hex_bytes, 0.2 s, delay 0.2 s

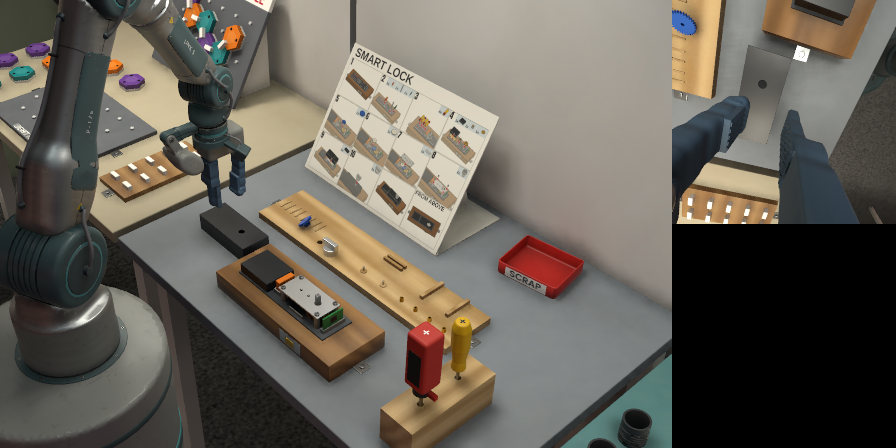R -236 1029 1436, 0 100 0, -76 0 -65, 36. Camera 1158, 0 61 80, 100 1 0

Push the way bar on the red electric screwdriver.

A5589A7E5800800800995
